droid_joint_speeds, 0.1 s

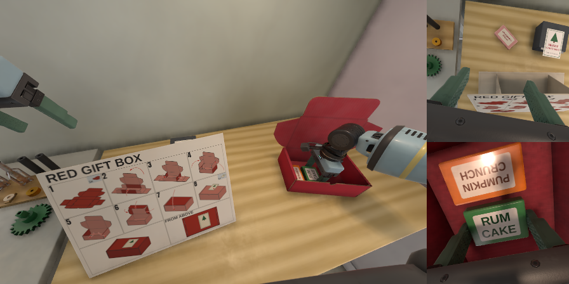R joints 104 69 -92 94 84 -75 -52, 491 -446 22, 2 1 -100, 98 -21 1, 78. L joints 133 61 -68 119 94 -106 60, 454 296 356, 39 2 -92, 4 -100 0, 80. Torso joints 406. Base. Camera 196 -8 517, 73 -7 -68, -10 -100 0

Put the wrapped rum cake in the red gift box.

[0.00, 0.00, 0.00, 0.00, 0.00, 0.00, 0.00, 0.32, 0.00, 0.00, 0.00, 0.00, 0.00, 0.00, 0.00, 0.27, 0.000, 0.000, 0.000, 0.00]
